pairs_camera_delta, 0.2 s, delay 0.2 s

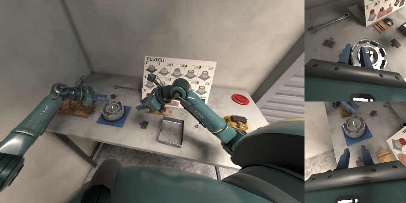R -53 15 514, -71 27 65, 36 -66 66, 33. L -268 -21 635, 65 9 75, 54 64 -55, 27. Base. Head -19 44. Camera 534, 0 -72 -69

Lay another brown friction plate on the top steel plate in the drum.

R: position x=+0 y=+0 z=+0 | L: position x=-63 y=-15 z=-19 rotation rx=+7.7 ry=-12.0 rz=+8.9 | base forward=+0 left=+0 turn_left=+0.0 | head pan=+0.1 tilt=-0.1
